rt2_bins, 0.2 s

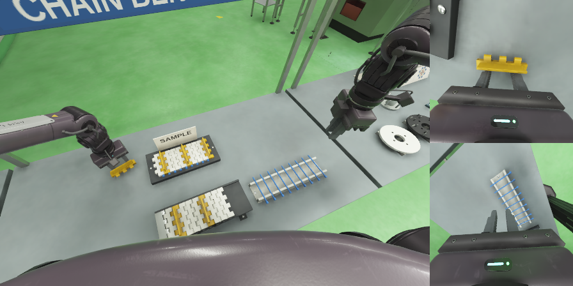R 422 -399 248, -1 0 -100, -99 17 0, 19. L 490 362 14, 0 0 -100, -57 82 0, 44. Base. Camera 127 -6 666, 56 -5 -83, -8 -100 0

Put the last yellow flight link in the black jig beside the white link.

0 128 128 128 128 128 128 211 125 121 137 128 128 119 177 128 128 128
